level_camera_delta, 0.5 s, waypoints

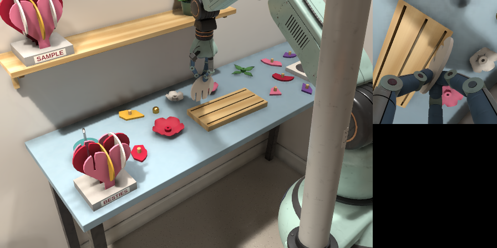R 64 636 1156, 0 100 0, -57 1 82, 1, tips 0 -11 146, 5 5 146, -6 5 145. Base. Camera 1545, 0 59 81, 100 -1 0

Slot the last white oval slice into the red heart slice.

R489414485500495500499t500513493i486490490m513491491
